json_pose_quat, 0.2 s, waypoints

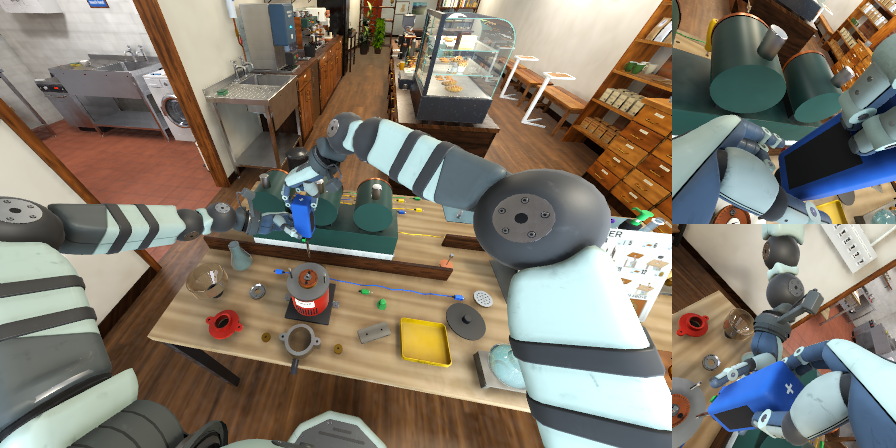R 524 165 1216, 0 0 -100, 8 100 0, 35, tips 13 15 104, 20 63 105, 6 64 105, -8 32 49. L 526 170 1127, -19 -96 -21, -89 8 45, 53, tips 13 6 104, 12 -82 106, 5 -37 62, -8 -33 55. Base. Head 10 45. Camera 136 17 1563, 69 12 -71, 17 -98 0
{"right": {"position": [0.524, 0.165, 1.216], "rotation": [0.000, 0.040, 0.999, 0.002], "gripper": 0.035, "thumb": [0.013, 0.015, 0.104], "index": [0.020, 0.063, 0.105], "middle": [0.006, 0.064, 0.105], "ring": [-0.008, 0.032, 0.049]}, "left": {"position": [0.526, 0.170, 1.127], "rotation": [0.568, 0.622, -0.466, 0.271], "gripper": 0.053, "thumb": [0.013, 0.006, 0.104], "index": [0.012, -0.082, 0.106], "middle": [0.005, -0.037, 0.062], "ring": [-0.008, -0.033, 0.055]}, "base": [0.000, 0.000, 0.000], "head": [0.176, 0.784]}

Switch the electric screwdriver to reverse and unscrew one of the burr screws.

{"right": {"position": [0.523, 0.165, 1.217], "gripper": 0.020, "thumb": [0.017, 0.056, 0.087], "index": [0.018, 0.041, 0.099], "middle": [0.005, 0.043, 0.098], "ring": [-0.009, 0.031, 0.049]}, "left": {"position": [0.525, 0.167, 1.126], "rotation": [0.568, 0.622, -0.466, 0.272], "index": [0.012, -0.084, 0.106], "middle": [0.005, -0.037, 0.063]}}
